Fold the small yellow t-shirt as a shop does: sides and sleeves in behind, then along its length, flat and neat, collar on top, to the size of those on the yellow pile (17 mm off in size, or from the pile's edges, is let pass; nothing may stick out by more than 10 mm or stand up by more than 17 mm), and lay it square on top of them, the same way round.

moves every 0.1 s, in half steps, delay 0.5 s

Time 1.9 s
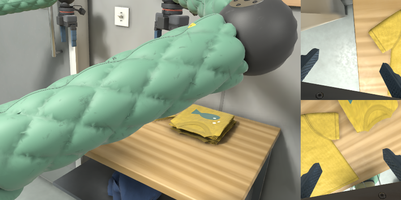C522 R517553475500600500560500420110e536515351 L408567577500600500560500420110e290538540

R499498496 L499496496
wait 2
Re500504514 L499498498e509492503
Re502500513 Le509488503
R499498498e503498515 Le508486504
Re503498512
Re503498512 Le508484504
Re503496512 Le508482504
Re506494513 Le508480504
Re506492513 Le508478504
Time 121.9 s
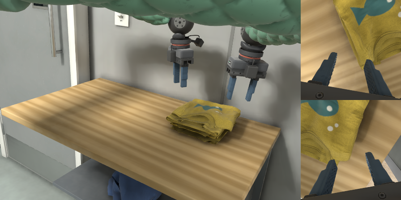C522 R574582460493600504600507498052e560500333 L530582489507600495538493408050e404491504

R494508505501528504500 L505508496496472498500
R491508505499526506500 L506508495496474498500e522522483
R491510505498522504500 L505510496497478500500
R491512505500516503500 L506510495497484500500
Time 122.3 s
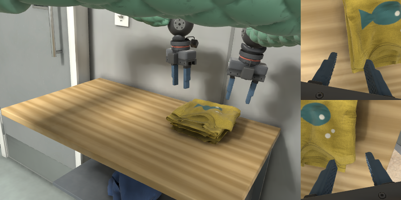C522 R574584460491599506595511472052e560500334 L532584488509599494561489422050e404492504

R491512505501512502500 L506514495497488500500
R490512507501510502500 L508514494498490497500
R489512509500508503500 L508514494498492497500
R491508504 L506508498499496498500
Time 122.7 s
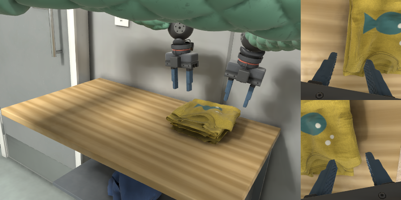C522 R573586461489599507587514453052e560501335 L533586488511599492576487436050e405494503

R494502502
L497496500
hold
hold
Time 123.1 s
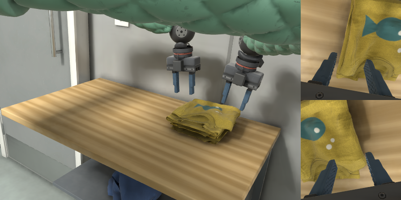C522 R571590463488599509582515446052e560503336 L535590487513599492581485443050e406497502

hold
hold
hold
R496498501
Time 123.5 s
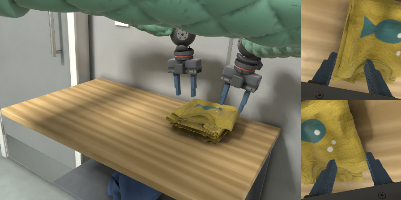C522 R571591463487599508582516445052e560504336 L536591487513599491582485444050e407497502

L496496501
R497496500
hold
R497506500 L497508500
R496528498 L497528500
R496542498e494524528 L497544500e523542477
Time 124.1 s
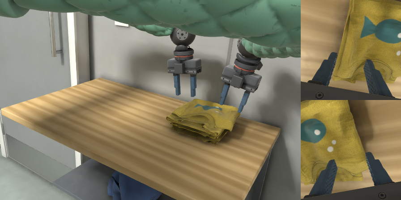C522 R571591464487599508582516445052e560504337 L536591487513599491582485444050e407497502

R497544500e494522528 L497546500
R498534501 L498538501
R497530500 L497530500
R496524498 L498522497
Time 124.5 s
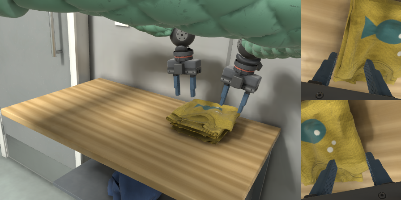C522 R571594464487599508582516445052e559505337 L536593487513599491582485444050e407499501

R496518498 L498518497
R499512498 L497512500
R499506498 L497506500
R497502500 L497502500
